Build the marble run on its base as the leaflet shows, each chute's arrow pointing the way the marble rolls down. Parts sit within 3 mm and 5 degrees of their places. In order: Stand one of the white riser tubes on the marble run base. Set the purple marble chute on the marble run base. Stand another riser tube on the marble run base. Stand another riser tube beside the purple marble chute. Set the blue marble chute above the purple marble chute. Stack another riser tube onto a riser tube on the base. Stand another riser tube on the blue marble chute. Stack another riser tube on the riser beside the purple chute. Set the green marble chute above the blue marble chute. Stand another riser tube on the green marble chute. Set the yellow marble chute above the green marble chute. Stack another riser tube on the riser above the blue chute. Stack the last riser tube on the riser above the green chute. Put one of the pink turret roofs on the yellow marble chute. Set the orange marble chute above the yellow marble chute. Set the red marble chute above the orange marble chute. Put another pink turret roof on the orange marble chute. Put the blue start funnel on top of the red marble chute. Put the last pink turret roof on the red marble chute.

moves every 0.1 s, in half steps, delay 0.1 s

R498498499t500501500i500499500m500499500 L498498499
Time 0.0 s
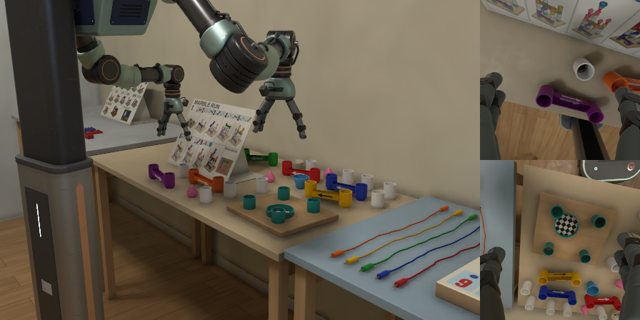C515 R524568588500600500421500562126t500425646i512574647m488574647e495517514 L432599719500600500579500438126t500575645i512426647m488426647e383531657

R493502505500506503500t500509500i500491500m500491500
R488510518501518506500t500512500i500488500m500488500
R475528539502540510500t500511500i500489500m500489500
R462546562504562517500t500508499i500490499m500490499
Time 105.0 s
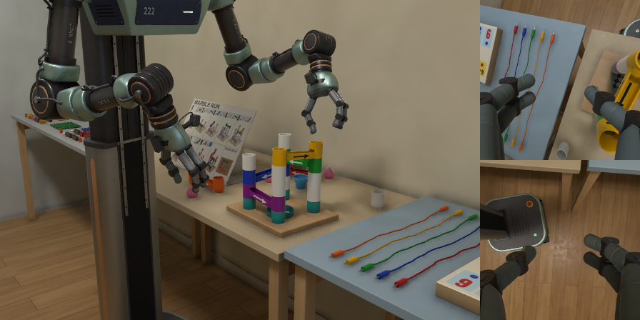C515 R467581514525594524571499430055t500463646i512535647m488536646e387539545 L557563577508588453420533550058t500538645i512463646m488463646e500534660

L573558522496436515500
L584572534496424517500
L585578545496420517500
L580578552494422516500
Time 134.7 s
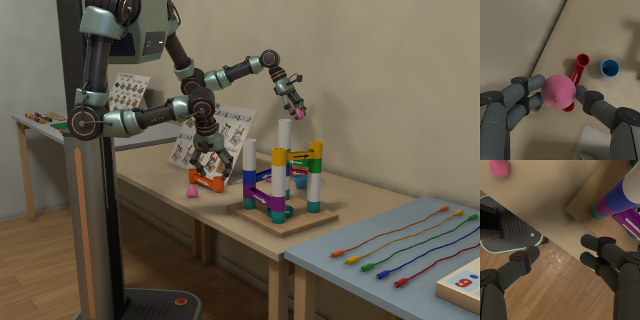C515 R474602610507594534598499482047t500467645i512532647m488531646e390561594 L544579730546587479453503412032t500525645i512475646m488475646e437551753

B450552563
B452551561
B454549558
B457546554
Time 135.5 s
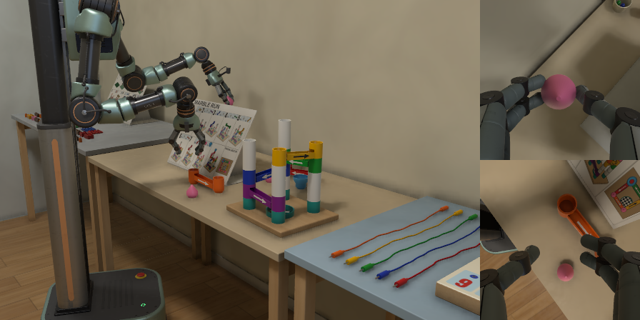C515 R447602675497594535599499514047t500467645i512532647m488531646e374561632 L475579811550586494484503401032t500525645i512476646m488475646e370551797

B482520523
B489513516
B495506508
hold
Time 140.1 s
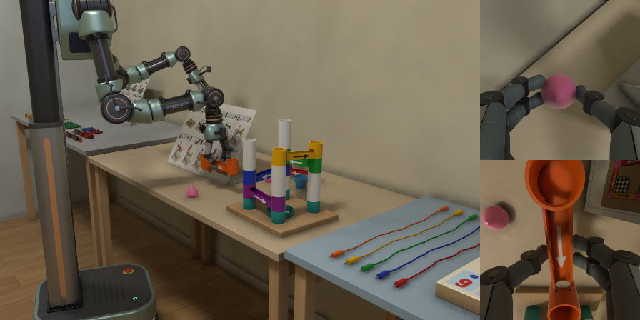C515 R481609663510599503570491571022t500481645i512520647m488520646e401558632 L460579823550587498490503401032t500525645i512476646m488475646e358551802

R557400436501492486500
R551396441501490486500
R544390444501488488500
R534384447499488490500
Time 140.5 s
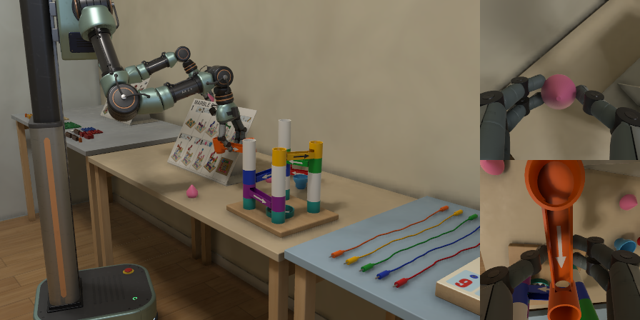C515 R493589650520598505564483575022t500481645i512520647m488520646e411548615 L460579823550587498490503401032t500525645i512476646m488475646e358551802

R527382451497486490500
R517396456497488492500
R509420455498492498500
R506450442497502506500
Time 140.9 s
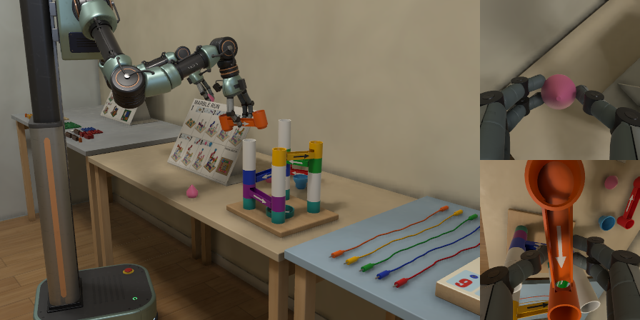C515 R499567640525597506556480580022t500481645i512520647m488520646e418534600 L460579823550587498490503401032t500525645i512476646m488475646e358551802

R506482426497512514500
R502504402496522520500
R501510381495528524500
R497506379497532524500
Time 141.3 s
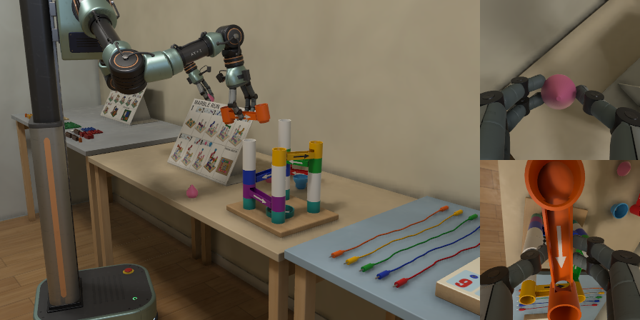C515 R500564623515599501566489575022t500481645i512520647m488520646e419524592 L460579823550587498490503401032t500525645i512476646m488475646e358551802

R492498387500532522500
R491494413500526516500
R490494443501516510500
R493496473500508504500
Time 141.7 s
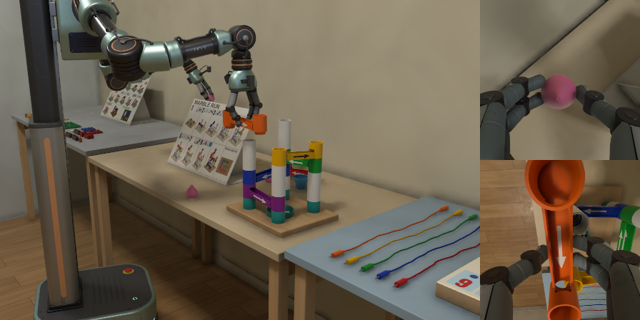C515 R499564602501600500580499560022t500481645i512520647m488520646e420517588 L460579823550587498490504401032t500525645i512476646m488475646e358551802

hold
hold
hold
hold
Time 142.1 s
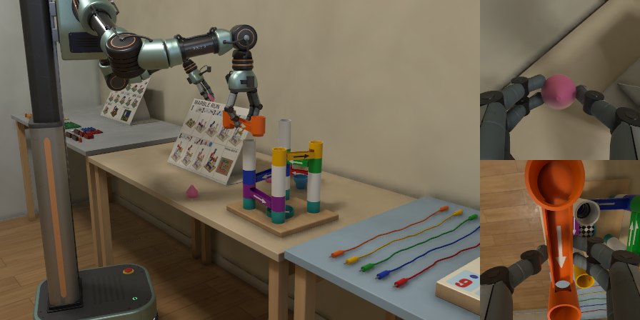C515 R498564600500600500581500558022t500481645i512520647m488520646e420516588 L460579823550587498490504401032t500525645i512476646m488475646e358551802

hold
R494496501
R494496503
hold
hold
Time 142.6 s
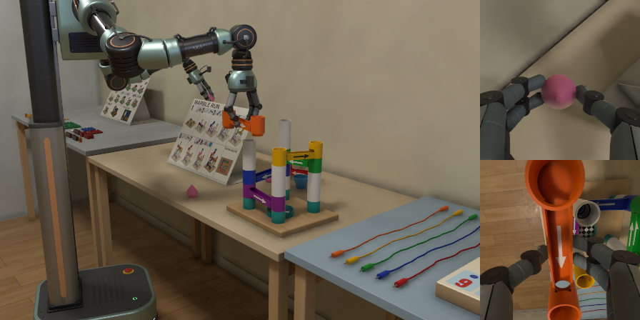C515 R498564600500600500581500558022t500481645i512520647m488520646e420516587 L460579823550587498490504401032t500525645i512476646m488475646e358551802

hold
R512502497
R531508495
R553514496
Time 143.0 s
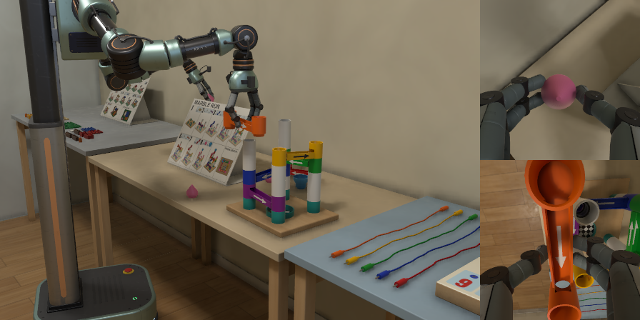C515 R501565599500600500581500558022t500481645i512520647m488520646e423519591 L460579823550587498490504401032t500525645i512476646m488475646e358551802

R563520495502500500500
R555524496
R536526498
R516524498
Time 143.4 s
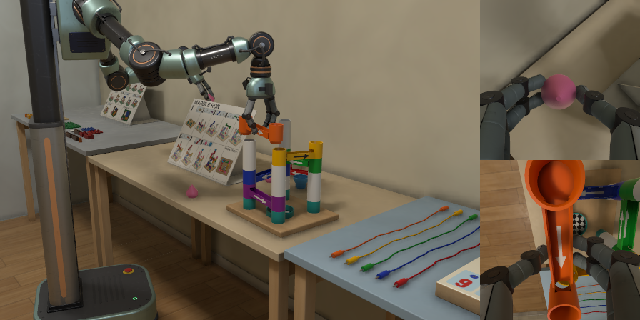C515 R512570599499600502581500558022t500481645i512520647m488520646e434523604 L460579823550587498490503401032t500525645i512476646m488475646e358551802

R500522498
R496518500
R496516500
R498508500
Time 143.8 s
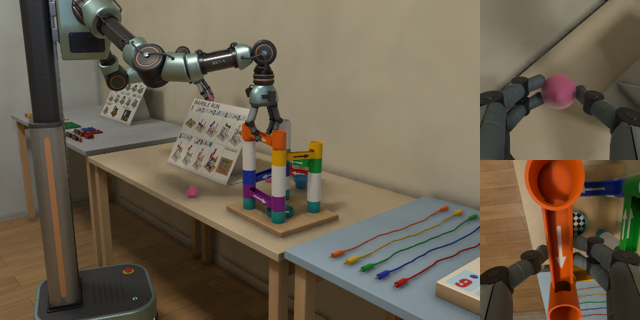C515 R513575598500600501581499558022t500481645i512520647m488520646e434525605 L460579823550587498490504401032t500525645i512476646m488475646e357551802

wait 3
Rt500506499i500495499m500496499
Rt500499500i500499500m500499500
R498496502t500499500i500502500m500502500
R498492502t500498500i500503500m500503500
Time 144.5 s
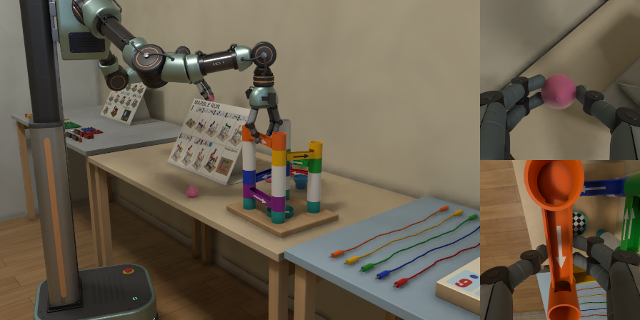C515 R513575598500600501581499558024t500479646i512520647m488520646e434525605 L460579823550587498490504401032t500525645i512476646m488475646e358551802

R498482500t500497500i500504500m500504500
R498468500500502498500t500492500i500508500m500508500
R500450504500504498500t500488500i500512500m500511500
R503438508500508498500i500510500
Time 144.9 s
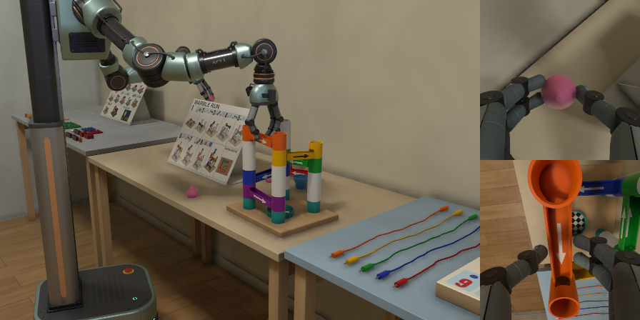C515 R513571598500600501582499557035t500474646i512526647m488526646e434523604 L460579823550587498490504401032t500525645i512476646m488475646e358551802

R514448520502520496500
R524470535505534492500t500497500
R542486557507556489500
R556492574512574485500
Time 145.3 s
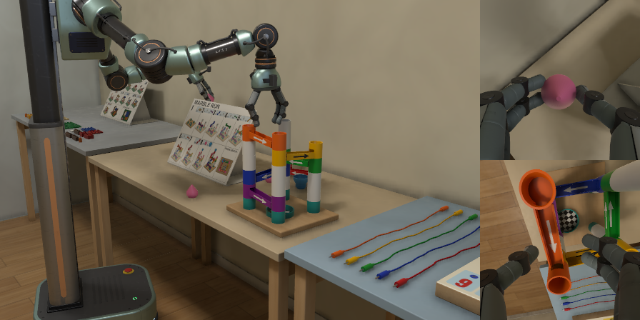C515 R517563603505600503591495542051t500466646i512534647m488533646e438522608 L460579823550587498490504401032t500525645i512476646m488475646e358551802

R563490587516584484500
R562484593518586482500
R564476597522588482500
R562472599528586485500
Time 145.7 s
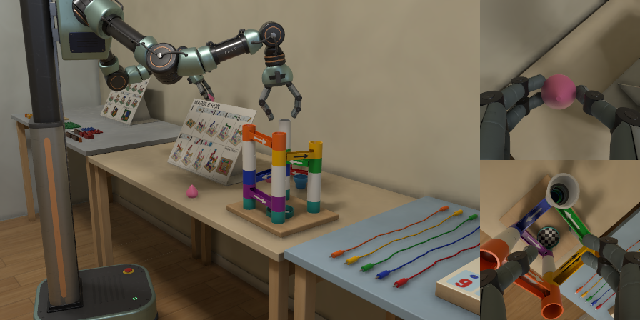C515 R531560622519598507597482482051t500465646i512534647m488534646e444524620 L460579823550587498490504401032t500525645i512476646m488475646e358551802

R558466601532584485500
R554464598534580487500
R539472583529568491500
R525486567525556495500
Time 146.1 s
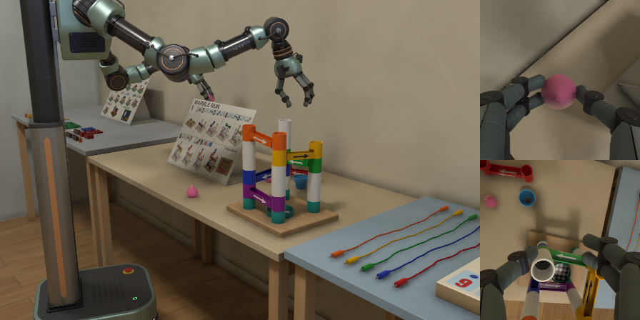C515 R544554642534593512568485429051t500465646i512534647m488534646e449524632 L460579823550587498490504401032t500525645i512476646m488475646e357551802

R504516553520548502500
R489544547519548508500
R471576547521556514500
R460594554522564518500
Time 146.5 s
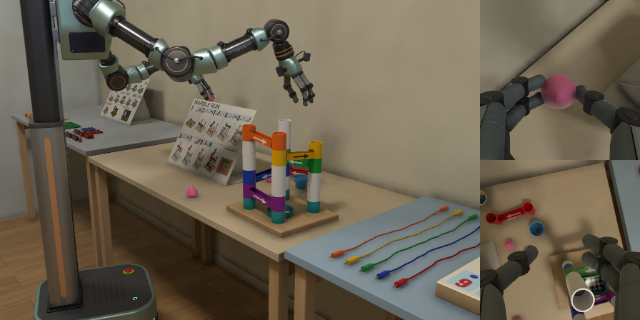C515 R545559654536592513539498408051t500465646i512534647m488534646e447529639 L460579823550587498490503401032t500525645i512476646m488475646e357551802

R454602557522568520500
R450598557522570518500
R443598558520572518500
R438596556520572518500
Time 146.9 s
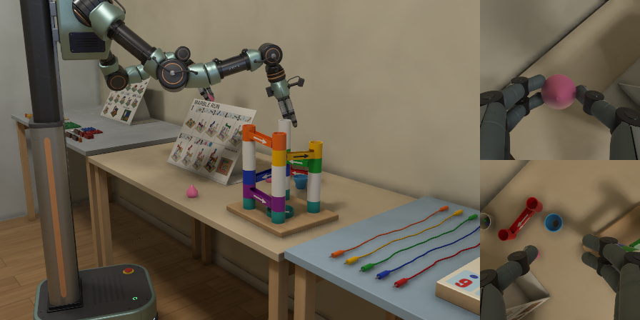C515 R535580665529595512490515402051t500465646i512534647m488534646e440539646 L460579823550587498490503401032t500525645i512476646m488475646e357551802

R434594555518572520500
R432588551518570518500
R430584551516570518500
R433576545514564518500
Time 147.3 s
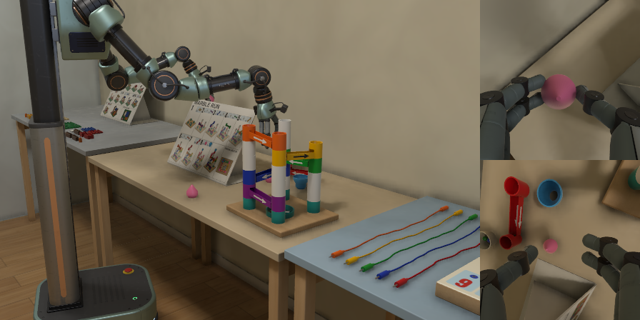C515 R522600677522597511441522423051t500465646i512534647m488534646e430547652 L460579823550587498490503401032t500525645i512476646m488475646e357551802

R450552535509548513500
R463536524505534509500
R481518512504518504500
hold
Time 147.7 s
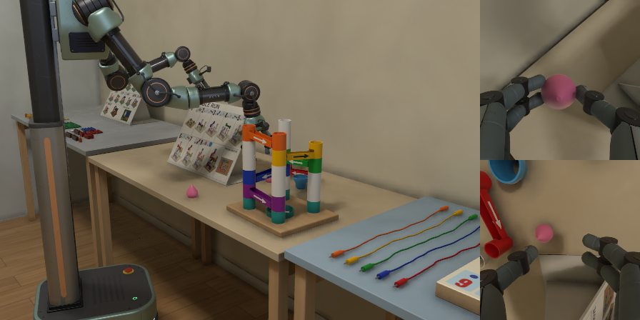C515 R512611684517598511418520447051t500465646i512534647m488534646e425550656 L460579823550587498490503401032t500525645i512476646m488475646e357551802

hold
hold
hold
hold
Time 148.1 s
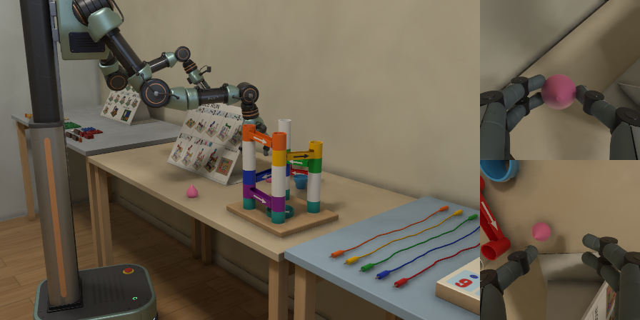C515 R512611684517598511418520447051t500465646i512534647m488534646e425550656 L460579823550587498490503401032t500525645i512476646m488475646e357551802

R498496496
R500496496
hold
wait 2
B501499501
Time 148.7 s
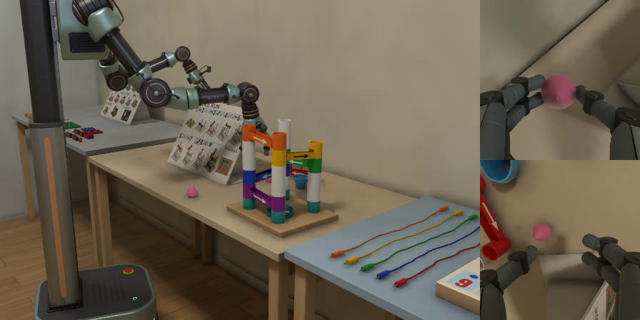C515 R512611684517598511418520447051t500465646i512534647m488534646e425550656 L460579823550587498490503401032t500525645i512476646m488475646e357551802

B507495505
B518487513
B531478522
B541470529
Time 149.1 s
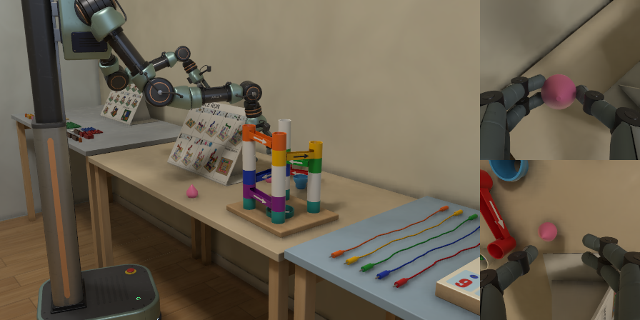C515 R519610687517598511420521444051t500465646i512534647m488534646e435550656 L462579825551586499493503400032t500525645i512476646m488475646e362551800

B548466534
B549465535
B546468533
B539472528
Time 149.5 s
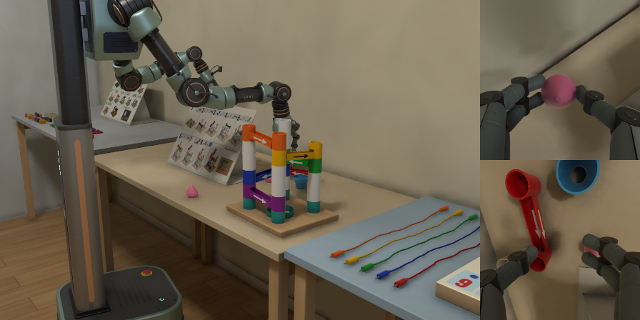C515 R545612697515598513425520437051t500465646i512534647m488534646e462550658 L475579828550587505503504400032t500525645i512476646m488475646e376551794

B528480521
B516489512
hold
hold
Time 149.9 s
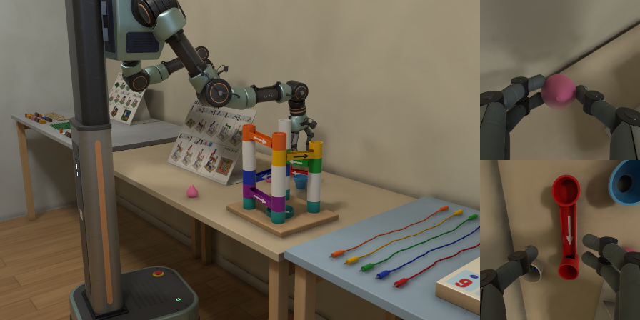C515 R554611702514598514428520434051t500465646i512534647m488534646e473550660 L479579831549587507507504400032t500525645i512476646m488475646e380551793

hold
hold
Li500511497m500508498
hold
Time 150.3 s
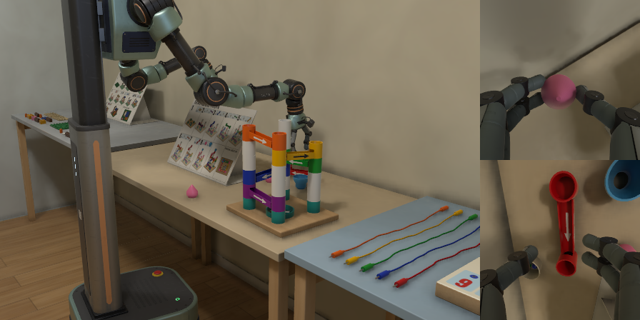C515 R553611702515598514428520434051t500465646i512534647m488534646e473550660 L478579831550586506507503400032t500525645i512476646m488475646e381551793

hold
hold
hold
hold
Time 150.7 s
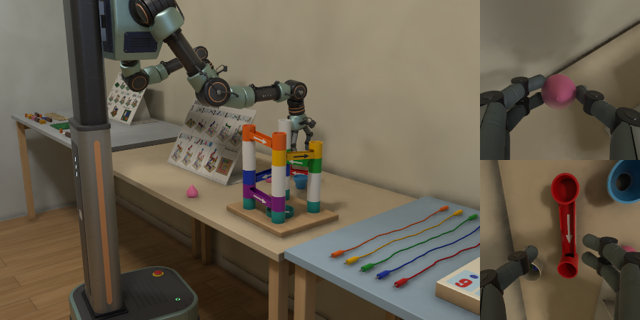C515 R553611702515598514428520434051t500465646i512534647m488534646e473550660 L478579831550587506507503400032t500525645i512476646m488475646e381551793

R498514499t500504500i500495500m500496500
R498532501501500498500t500505500m500495500
R498558501t500505500i500495500
R496574499t500505500i500494500m500495500
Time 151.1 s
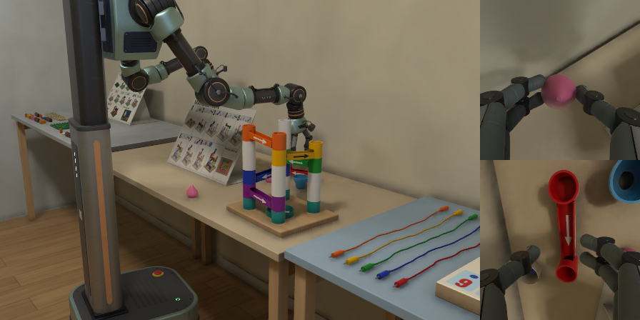C515 R553618703515598514428521434043t500469646i512530647m488530646e472550661 L478579831550587507507503400032t500525645i512476646m488475646e381551793

R496572499t500505500i500494500m500495500
R498558499t500506500i500494500m500495500
R500540500t500506500i500494500m500495500
R499526498t500506500i500494500m500495500
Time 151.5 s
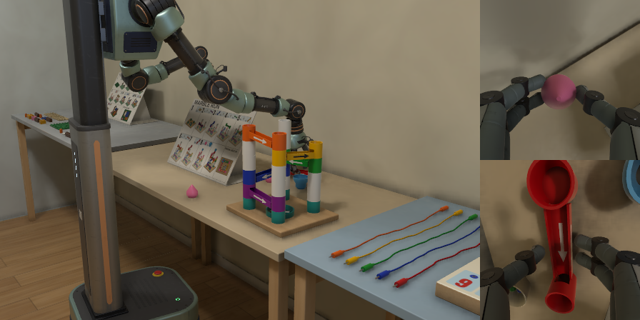C515 R553630703515598514428521434031t500476646i512523647m488524646e475548663 L478579831550587507507503400032t500525645i512476646m488475646e381551793

Rt500506500i500494500m500495500
R498500499t500506500i500494500m500495500
Rt500500499i500499499m500495500
Rt500504498i500496498m500498499
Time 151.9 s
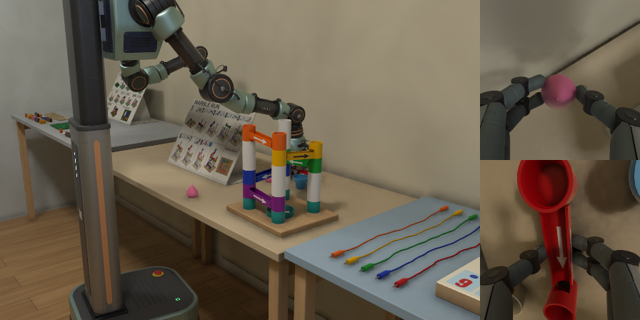C515 R553632703516598514428521434025t500478646i512520648m488521647e476547664 L478579831550586507507503400032t500525645i512476646m488475646e381551793

Rt500509496i500493497m500496498
R499498498t500514495i500490497m500493497
R499496498t500514495m500492497
R499486498t500513496i500490497
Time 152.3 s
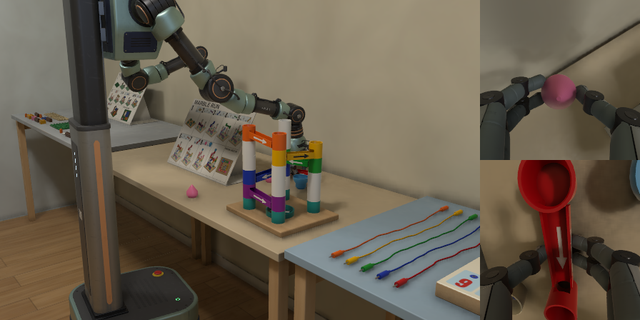C515 R553632703515598514428521434023t500480645i512520647m488520646e476547664 L478579831550587506507503400032t500525645i512476646m488475646e381551793

R497472495500498500500i500489497
R496450486500492500500t500511496m500491497
R492430471500484500500
R490414449502470501500
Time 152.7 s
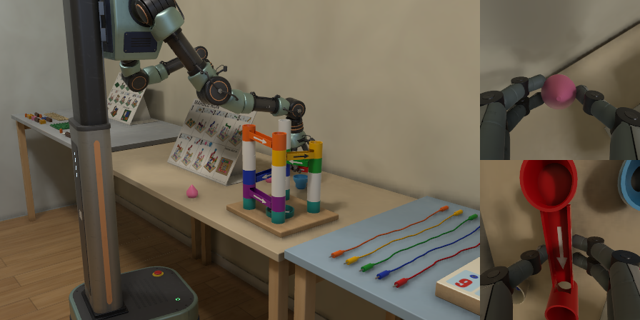C515 R552623700515598515432521430022t500480645i512520647m488521646e472550659 L478579831550587506507503400032t500525645i512476646m488475646e381551793

R485408429502458501500
R482400418500450500500
R481398413500448500500
R481398413500446500500
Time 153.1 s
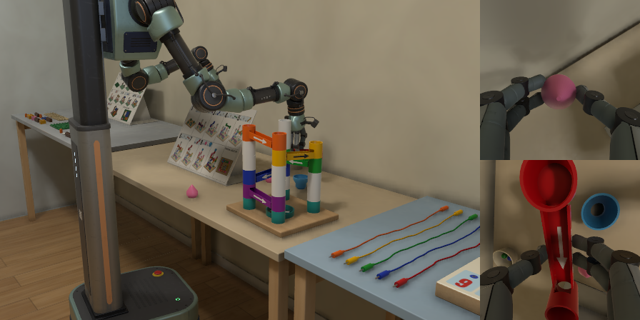C515 R549603685510598519458521412022t500480645i512520647m488521646e471552641 L478579831550587506507503400032t500525645i512476646m488475646e381551793

R481398413499446502500
R481398413499446502500
R483394412500446500500
R481398413500446500500
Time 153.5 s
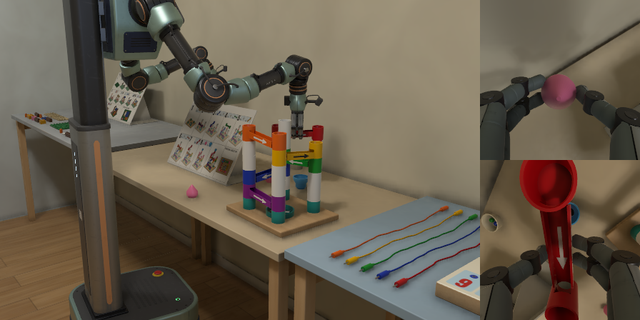C515 R545582667502598521494521402022t500480645i512520647m488520646e475544620 L478579831550587506507503400032t500525645i512476646m488475646e381551793

R482396412499446502500
R482396412501446502500
R480398415501448502500
R481404422500452500500
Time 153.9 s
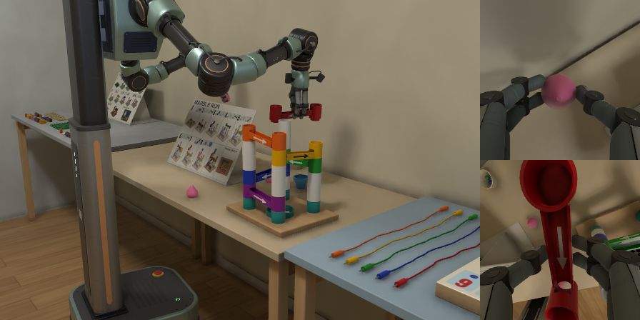C515 R541561649493598520532521407022t500480645i512520647m488520646e479525599 L478579831550587507507503400032t500525645i512476646m488475646e381551793

R482414431500456500500
R487442444500464500500
R489472459500476500500
R492506477499486502500
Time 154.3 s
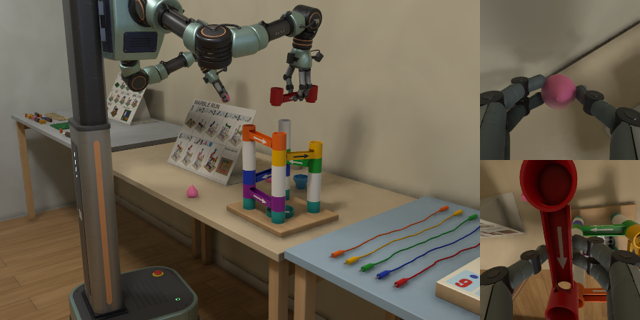C515 R539549637489598517554521419022t500480645i512520647m488520646e478508588 L478579831550587507507503400032t500525645i512476646m488475646e381551793

R494524490
R495522496
R496506499500500500500
hold
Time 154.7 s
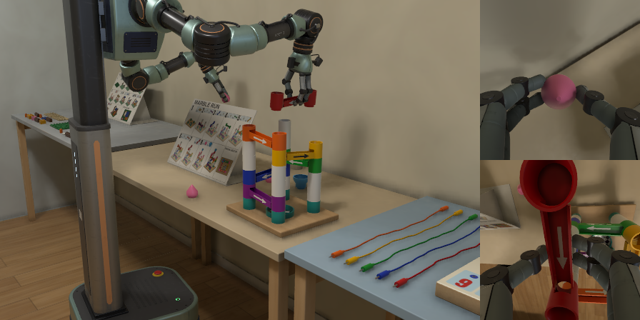C515 R538553636487598517556521420022t500480645i512520647m488520646e477509587 L478579831550587507507504400032t500525645i512476646m488475646e381551793

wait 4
R496498501
hold
hold
hold
B497497500
B488489500
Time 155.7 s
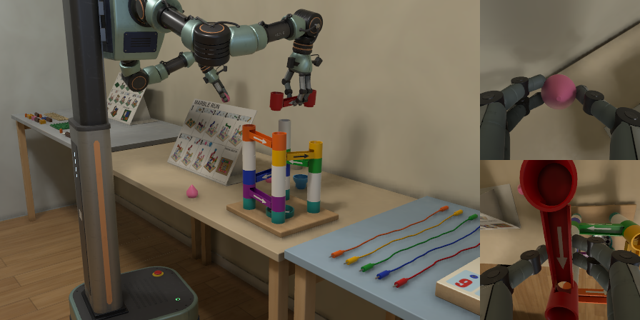C515 R538553636487598517556521420022t500480645i512520647m488520646e477509587 L478579831550587507507504400032t500525645i512476646m488475646e381551792

B476479500
B465470500
B460465500
R491498487502500499500 B460465500
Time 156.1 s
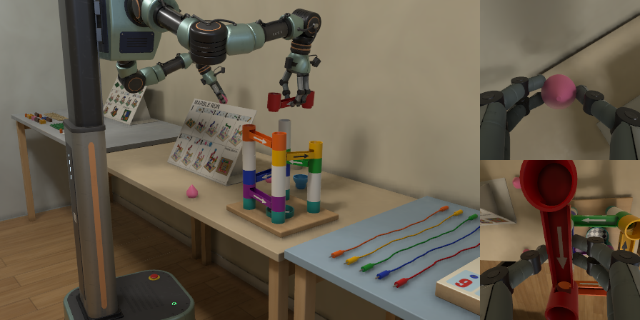C515 R534553624487598517556521420022t500480645i512520647m488520646e471508571 L473579818550587506507503400032t500525645i512476646m488475646e374551777

R497500497 B466470500
R502500507 B478480500
B490491500
Rt500510497i500488496m500490497
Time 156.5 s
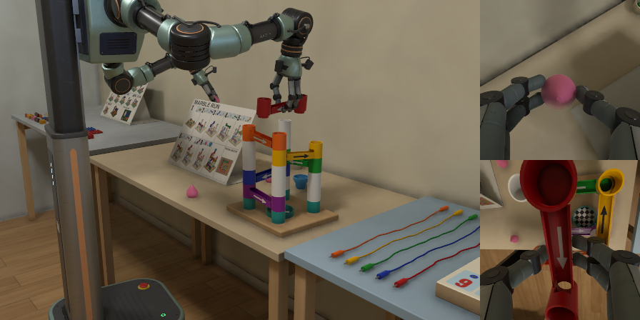C515 R527553606488598518557522420022t500480645i512520647m488520646e466509558 L467578800550586507507504400032t500525645i512476646m488475646e370551764

hold
hold
hold
hold
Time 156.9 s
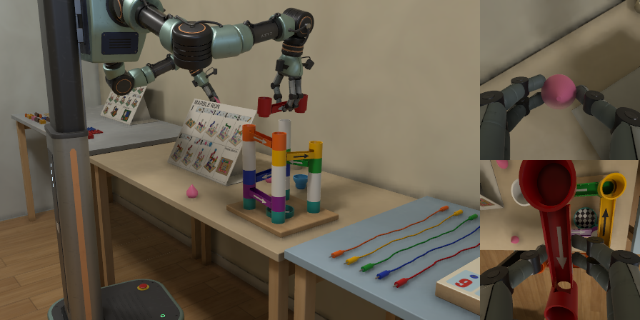C515 R528553609487598517557521420022t500480645i512519647m488520646e467508558 L468579804550587506507503400032t500525645i512476646m488475646e370551764

hold
hold
hold
hold
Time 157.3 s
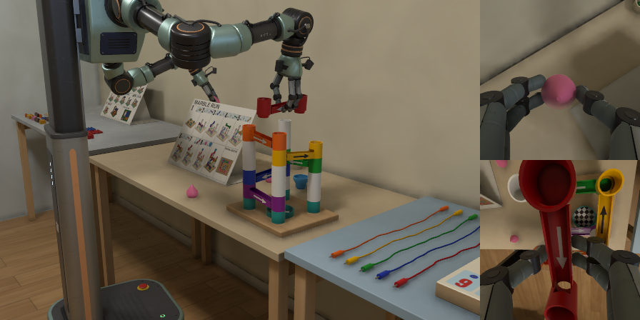C515 R527553607488598518557521420022t500480645i512519647m488520646e466508558 L467579802550587507507504400032t500525645i512476646m488475646e370551764

hold
R484502514
R472506532499500498500
R459512555497502497500
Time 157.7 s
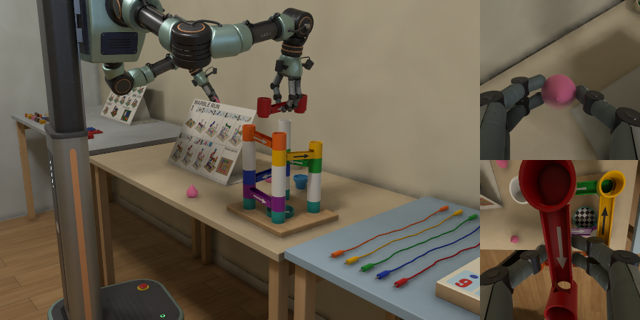C515 R526554610488598517557521420022t500480645i512519647m488520646e466509558 L468579802550587507507504400032t500525645i512476646m488475646e370551764

R451518569495502495500
R456524560
R471526537
R485526516
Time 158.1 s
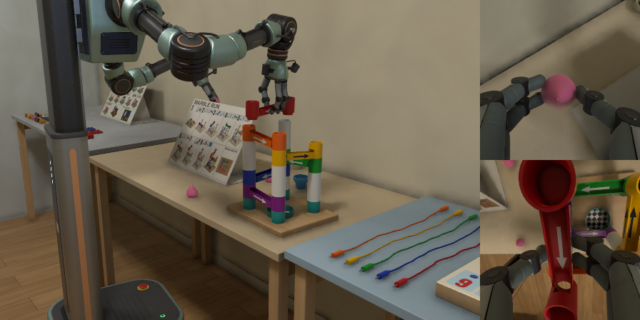C515 R518558622491598515557517419022t500480645i512519647m488520646e464519562 L468579802550587507507503400032t500525645i512476646m488475646e370551764

R493524504
R496520499
R498514499
R498508499
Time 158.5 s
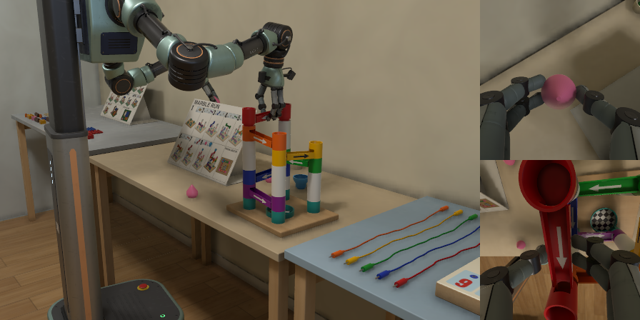C515 R517563623491598515556518419022t500480645i512519647m488520646e463522564 L468579802550587507507504400032t500525645i512476646m488475646e370551764

hold
hold
hold
Rt500509497i500492497m500494498
R498496499t500503499i500497499m500498499
